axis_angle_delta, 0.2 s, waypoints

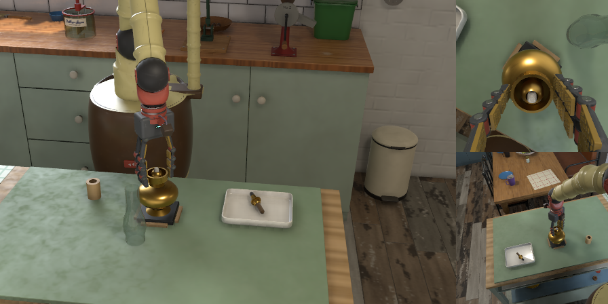R 573 138 140, 0 0 -100, 54 -84 0, 65. Camera 1862 339 914, -88 -1 -48, -2 100 2

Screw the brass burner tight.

position: 0.0 0.0 -0.1; rotation: 0.00 0.00 1.00 21.3; gripper: 6.8
